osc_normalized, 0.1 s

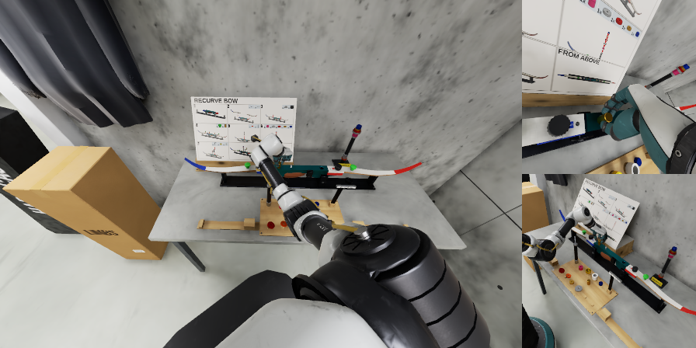R 534 -487 146, 2 -1 -100, 34 -94 2, 12, tips 15 32 124, 24 59 125, 6 60 125, -10 42 56, -22 42 51. Base. Head -34 47. Camera 58 -50 756, 56 -38 -73, -57 -82 0

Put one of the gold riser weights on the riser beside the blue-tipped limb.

[0.000, 0.000, 0.000, 0.000, 0.000, 0.000, 1.00, 0.000, 0.000, 0.000, 0.000, 0.000, 0.000, 0.000, 0.000, 0.000, 0.000, 0.000, 0.000, 0.000, 0.000, 0.000, 0.000, 0.000, 0.000, 0.000, 0.000]
